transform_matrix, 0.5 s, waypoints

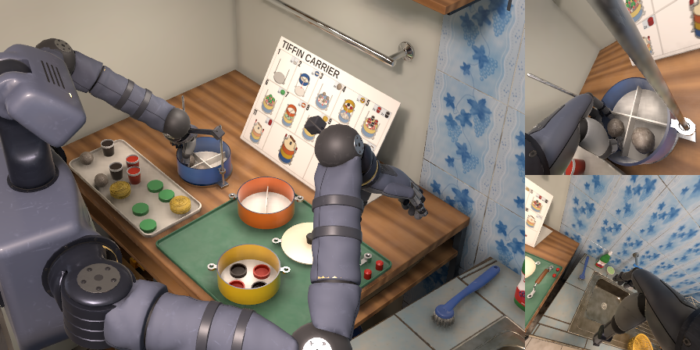R 569 -227 392, 0 0 -100, 100 0 0, 96, tips 15 -12 123, 21 106 124, 4 106 125, -13 107 122, -28 104 102. L 511 513 36, -5 8 -100, -58 -82 -4, 22, tips 15 -21 124, 15 -70 125, 7 -45 62, -10 -43 56, -22 -41 51. Base. Camera -93 -1064 1332, 36 69 -63, 88 -47 -1
right matrix: 0.000 1.000 0.000 0.569 1.000 0.000 0.000 -0.227 0.000 0.000 -1.000 0.392; gripper: 0.096; thumb: 0.015 -0.012 0.123; index: 0.021 0.106 0.124; middle: 0.004 0.106 0.125; ring: -0.013 0.107 0.122; little: -0.028 0.104 0.102
left matrix: 0.815 -0.577 -0.054 0.511 -0.572 -0.816 0.081 0.513 -0.091 -0.035 -0.995 0.036; gripper: 0.022; thumb: 0.015 -0.021 0.124; index: 0.015 -0.070 0.125; middle: 0.007 -0.045 0.062; ring: -0.010 -0.043 0.056; little: -0.022 -0.041 0.051
base: 0.000 0.000 0.000

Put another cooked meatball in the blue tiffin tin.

right matrix: 0.000 1.000 0.000 0.569 1.000 0.000 0.000 -0.228 0.000 0.000 -1.000 0.392
left matrix: 0.888 -0.460 -0.017 0.461 -0.458 -0.887 0.060 0.522 -0.043 -0.046 -0.998 0.090; gripper: 0.021; index: 0.015 -0.072 0.125; middle: 0.007 -0.042 0.070; ring: -0.010 -0.041 0.062; little: -0.021 -0.039 0.056
